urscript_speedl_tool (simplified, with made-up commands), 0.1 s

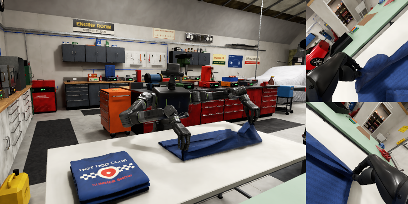R 182 417 996, 8 99 -15, 45 -17 -88, 0, tips 15 37 125, 21 52 126, 6 53 126, -13 47 122, -28 49 109. L 645 322 1215, 4 99 -14, -29 14 95, 0, tips 15 -41 125, 22 -55 127, 2 -49 125, -12 -47 122, -27 -49 109. Base. Camera 1287, 0 16 99, 100 -1 0

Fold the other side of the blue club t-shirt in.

right: speedl(in_tool([-0.001, -0.050, -0.008, -0.16, 0.04, 0.02]), a=5)
right: rq_move(255)
right: set_thumb([0.000, 0.000, 0.000])
right: set_index([0.000, 0.000, 0.000])
right: set_middle([0.000, 0.000, 0.000])
right: set_ring([0.000, 0.000, 0.000])
right: set_little([0.000, 0.000, 0.000])
left: speedl(in_tool([0.020, 0.133, -0.008, -0.04, -0.03, -0.19]), a=5)
left: rq_move(255)
left: set_thumb([0.000, 0.000, 0.000])
left: set_index([0.000, 0.000, 0.000])
left: set_middle([0.000, 0.000, 0.000])
left: set_ring([0.000, 0.000, 0.000])
left: set_little([0.000, 0.000, 0.000])
set_base([0.000, 0.000, 0.00])
